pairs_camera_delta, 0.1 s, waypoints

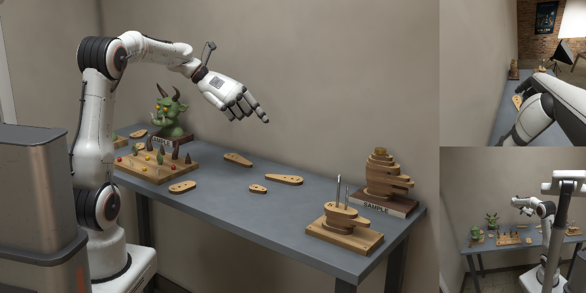R 93 -109 1616, 50 61 62, 61 26 -75, 100, tips 21 -16 175, 21 149 176, 9 62 106, -14 57 94, -31 56 85. Base. Camera 1513, -1 -94 -35

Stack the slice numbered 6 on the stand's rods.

position x=-22 y=+42 z=+44 rotation rx=-5.1 ry=-2.2 rz=+6.9 grip=+1 thumb thumb_x=+0 thumb_y=+0 thumb_z=+0 index index_x=+0 index_y=+0 index_z=+0 middle middle_x=+0 middle_y=+0 middle_z=+0 ring ring_x=+0 ring_y=+0 ring_z=+0 little little_x=+0 little_y=+0 little_z=+0 | base forward=+0 left=+0 turn_left=+0.0
